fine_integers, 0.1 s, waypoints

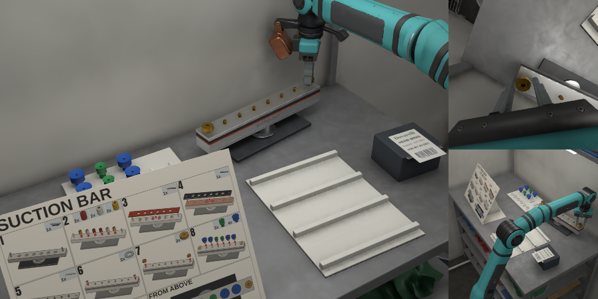R 860 -139 117, 0 0 -100, -59 81 0, 38. Base. Camera -31 877 849, 63 -50 -59, -65 -76 -4
86006,-13868,11726,9724,-29842,-45,3816,0,0,0

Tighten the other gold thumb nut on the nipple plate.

86016,-13870,11114,15830,-28966,-1601,3816,19,74,-2
